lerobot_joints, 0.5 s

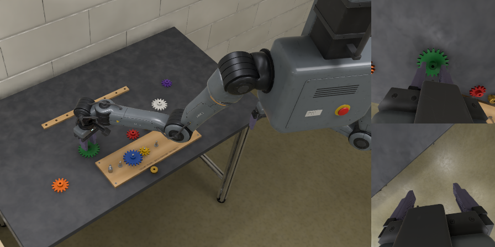R joints -11 14 -47 116 6 -99 43, 242 -38 939, 0 0 -100, 0 -100 0, 94. L joints 11 17 58 65 5 -85 -25, 294 679 877, 0 0 -100, 64 -77 0, 34. Torso joints 612. Base. Camera -843 716 2342, 61 -23 -76, -23 -97 11
{"right_j1.pos": -11.0, "right_j2.pos": 13.6, "right_j3.pos": -47.1, "right_j4.pos": 116.4, "right_j5.pos": 6.1, "right_j6.pos": -99.0, "right_j7.pos": 42.6, "right_grip.pos": 100, "left_j1.pos": 11.0, "left_j2.pos": 16.8, "left_j3.pos": 57.8, "left_j4.pos": 65.2, "left_j5.pos": 5.4, "left_j6.pos": -85.3, "left_j7.pos": -25.1, "left_grip.pos": 37, "t1.pos": 612.3, "forward.pos": 0.0, "left.pos": 0.0, "turn_left.pos": 0.0}

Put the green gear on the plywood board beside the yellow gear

{"right_j1.pos": -11.0, "right_j2.pos": 13.6, "right_j3.pos": -47.1, "right_j4.pos": 116.4, "right_j5.pos": 6.1, "right_j6.pos": -99.0, "right_j7.pos": 42.5, "right_grip.pos": 100, "left_j1.pos": 11.4, "left_j2.pos": 17.2, "left_j3.pos": 58.0, "left_j4.pos": 61.5, "left_j5.pos": 5.1, "left_j6.pos": -82.2, "left_j7.pos": -25.2, "left_grip.pos": 37, "t1.pos": 612.3, "forward.pos": 0.1, "left.pos": 0.1, "turn_left.pos": 0.0}
